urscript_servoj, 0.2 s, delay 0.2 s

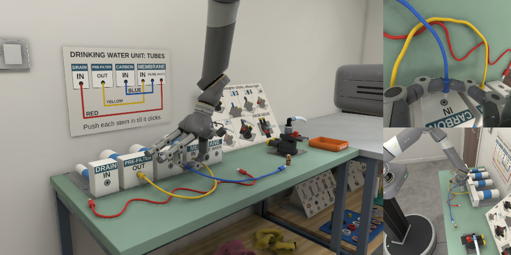R joints -49 62 -32 99 -84 -59 49, 535 326 51, -9 39 -92, -35 85 39, 6, tips 0 -17 157, 30 126 155, 0 12 159, -30 126 156. Torso joints 876. Camera -271 606 356, 92 -34 -21, -35 -94 -1
servoj([-0.8504, 1.0903, -0.5614, 1.7231, -1.4576, -1.0320, 0.8565])
rq_move(245)
set_thumb([0.000, -0.017, 0.157])
set_index([0.030, 0.126, 0.155])
set_middle([0.000, 0.012, 0.159])
set_ring([-0.030, 0.126, 0.156])
set_torso([0.876])

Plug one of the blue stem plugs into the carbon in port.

servoj([-0.8030, 1.1381, -0.5233, 1.6487, -1.4351, -1.0463, 0.9262])
rq_move(255)
set_thumb([0.000, 0.000, 0.147])
set_middle([0.000, -0.015, 0.141])
